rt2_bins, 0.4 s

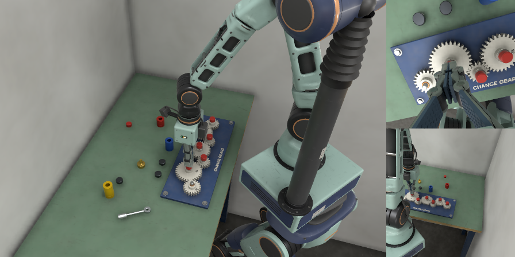R 244 240 70, 0 0 -100, 61 -79 0, 0. Camera -399 715 992, 57 -43 -70, -59 -81 2

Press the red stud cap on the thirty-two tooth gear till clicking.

0 128 128 120 128 128 128 255
